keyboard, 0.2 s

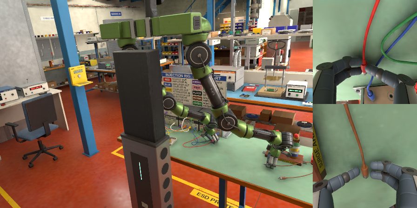R 607 835 1114, -25 96 9, -34 0 -94, 19, tips 0 -18 129, 12 18 129, -12 17 131. L 353 835 1438, 24 96 14, -50 0 87, 4, tips 0 9 126, 12 -12 130, -12 -12 131. Base. Camera 838, -3 33 94, 100 9 0

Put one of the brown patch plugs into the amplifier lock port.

R> x8 thumb 0 4 0 index 0 -3 0 middle 0 -4 0 L> x4
